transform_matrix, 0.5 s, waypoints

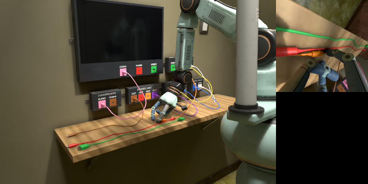R 388 145 809, 7 57 -82, 12 81 57, 33, tips 0 28 102, 19 11 147, -19 12 147. Base. Camera -368 763 1171, 81 -54 -22, -56 -83 -1
matrix: -0.990 0.122 0.073 0.388 0.142 0.812 0.566 0.145 0.010 0.570 -0.821 0.809; gripper: 0.033; thumb: 0.000 0.028 0.102; index: 0.019 0.011 0.147; middle: -0.019 0.012 0.147
base: 0.000 0.000 0.000

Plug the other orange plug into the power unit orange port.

matrix: -0.990 0.122 0.072 0.376 0.141 0.813 0.565 0.136 0.011 0.570 -0.822 0.809; thumb: 0.000 0.029 0.102; index: 0.020 0.011 0.147; middle: -0.020 0.011 0.146
